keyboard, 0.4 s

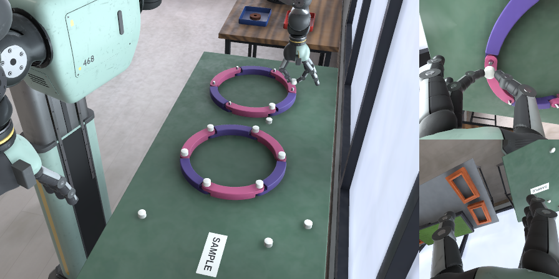R -266 494 429, 0 100 0, 52 0 85, 126, tips 0 -75 145, 23 74 147, 0 74 147, -23 74 147. L 320 863 1446, 5 100 -1, -99 5 15, 16, tips 0 18 144, 23 -84 143, 0 -15 145, -23 -79 145. Base. Camera 934, 0 62 78, 100 -1 0

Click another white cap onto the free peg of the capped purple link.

L> a2 f8 s8 x15
